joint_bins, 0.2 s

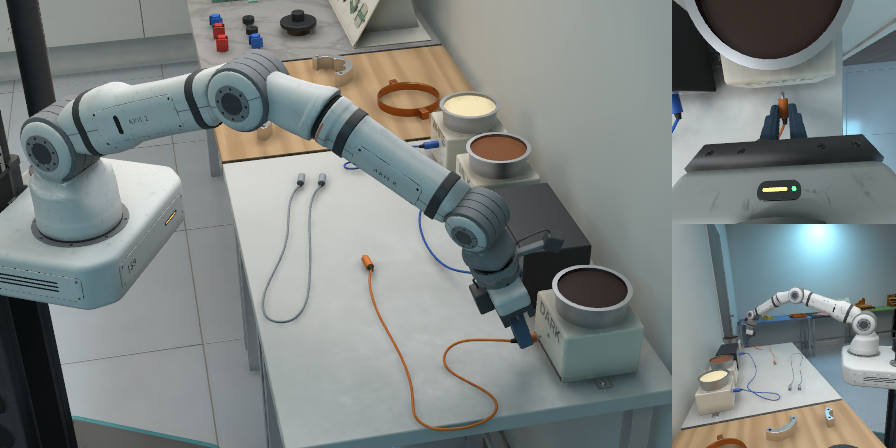R joints 11 61 54 16 51 -48, 834 -100 53, 30 16 -94, 47 -88 0, 13. Torso joints 516. Base. Camera 991 -1408 1074, -27 80 -54, 95 30 -3

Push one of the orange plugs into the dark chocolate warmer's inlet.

127 131 123 127 130 130 0 128 128 128 128
